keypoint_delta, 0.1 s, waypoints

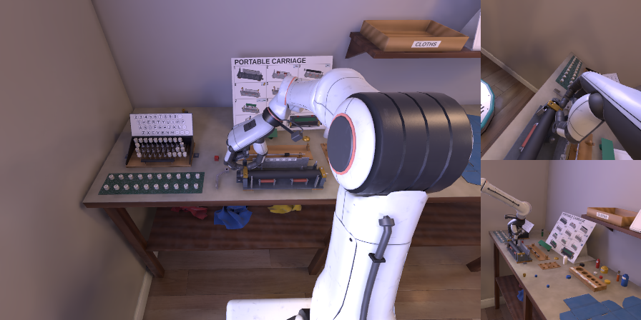R 16 566 524, 0 100 -1, -99 0 -10, 0, tips 25 51 155, 26 81 156, 9 65 89, -14 61 79, -31 60 72. Base. Camera 628, 0 71 71, 100 0 0

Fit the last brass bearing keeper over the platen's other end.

R499500499507500501498501500t500497500i500503500m500500500r500500499l501499500 B500500500
